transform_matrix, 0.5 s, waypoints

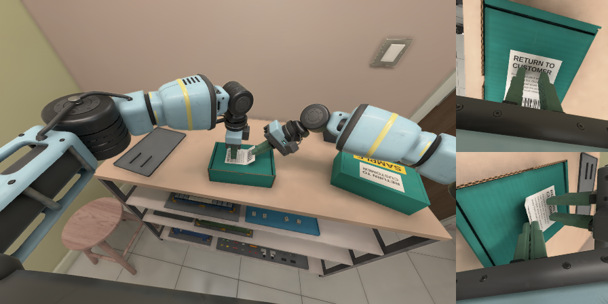R 583 -51 102, 3 71 -71, 2 71 71, 0. L 584 25 91, 4 0 -100, 100 -3 4, 22. Base. Head 6 44. Camera 190 8 478, 71 7 -70, 10 -99 0
right matrix: -0.999 0.016 0.027 0.583 0.030 0.708 0.705 -0.051 -0.008 0.706 -0.708 0.102; gripper: 0.000
left matrix: 0.035 0.999 0.041 0.584 0.999 -0.035 0.000 0.025 0.001 0.041 -0.999 0.091; gripper: 0.022
base: 0.000 0.000 0.000
head: 0.100 0.774

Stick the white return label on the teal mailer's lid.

right matrix: -1.000 0.024 0.018 0.583 0.030 0.709 0.704 -0.051 0.004 0.705 -0.710 0.102; gripper: 0.013
left matrix: 0.035 0.998 0.043 0.583 0.999 -0.035 -0.002 0.006 0.000 0.043 -0.999 0.076
head: 0.100 0.772
